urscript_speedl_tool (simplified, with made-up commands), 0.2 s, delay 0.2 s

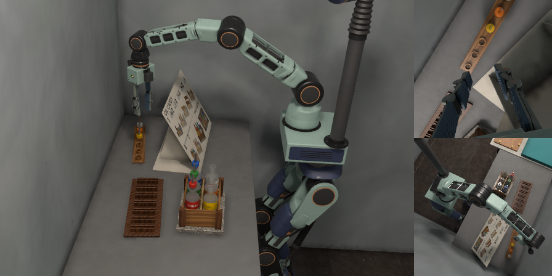R -225 900 1728, 1 100 0, 63 -1 78, 46. Base. Camera 1110, 2 51 86, 100 -4 0

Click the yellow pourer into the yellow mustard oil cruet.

speedl(in_tool([0.132, 0.064, 0.163, 0.01, 0.02, 0.41]), a=5)
rq_move(170)
set_base([0.000, 0.000, 0.00])
